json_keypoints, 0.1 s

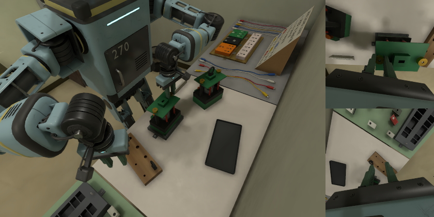R 387 -391 278, 0 0 -100, -72 -69 0, 30. L 292 -1 176, 0 0 -100, -18 -98 0, 21. Base. Camera 652 -450 731, -45 48 -75, 80 60 -10
{"right": {"points": [386.5, -390.7, 397.8, 405.0, -373.4, 277.8, 368.7, -408.3, 277.7]}, "left": {"points": [292.0, -0.9, 295.6, 288.2, -21.1, 175.6, 295.6, 19.6, 175.6]}, "base": [0.0, 0.0, 0.000]}

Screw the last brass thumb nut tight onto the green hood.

{"right": {"points": [386.5, -390.5, 397.8, 404.9, -373.2, 277.8, 368.7, -408.1, 277.7]}, "left": {"points": [292.0, 0.3, 295.6, 282.7, -11.4, 175.6, 301.5, 12.4, 175.6]}, "base": [0.0, 0.1, 0.000]}
